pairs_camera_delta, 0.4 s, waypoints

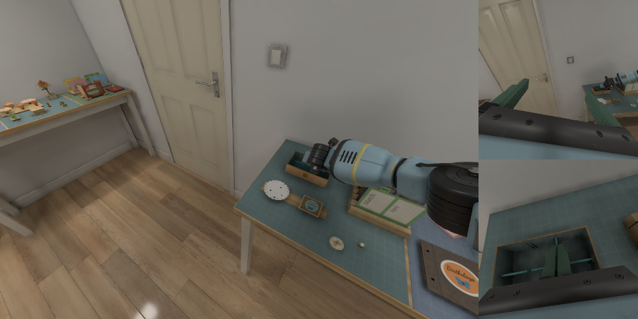R 342 27 746, 37 17 91, 84 36 -41, 2. L -423 -114 128, 52 -51 69, 77 62 -12, 110. Base. Head 2 41. Camera 550, 0 -75 -66

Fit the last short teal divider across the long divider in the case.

R: position x=+0 y=+1 z=+1 rotation rx=-0.1 ry=-0.2 rz=-0.7 grip=+13 | L: position x=+0 y=+0 z=-1 rotation rx=-0.2 ry=-0.1 rz=+0.0 | base forward=+0 left=+0 turn_left=+0.0
